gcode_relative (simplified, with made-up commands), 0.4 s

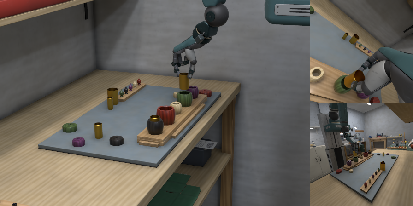R 451 -95 147, 0 0 -100, 96 -27 0, 17, tips 15 25 124, 15 69 125, 6 45 63. Base. Camera -90 1494 623, 36 -88 -33, -93 -37 -2

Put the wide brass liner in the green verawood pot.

G91 G1 X0.1 Y0.1 Z-4.3 A0.0 B0.0 C0.0 S1.5
